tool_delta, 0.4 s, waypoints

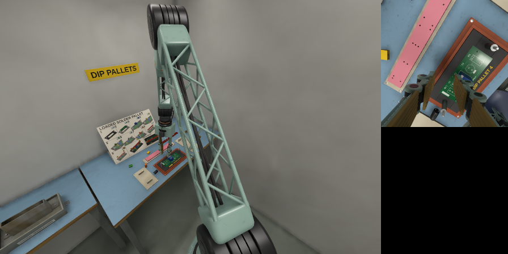R -191 726 732, -9 99 -11, 96 6 -28, 41. Base. Camera 803, 0 56 83, 100 0 0

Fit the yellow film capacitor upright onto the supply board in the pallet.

R511433516495505428500 B500500500
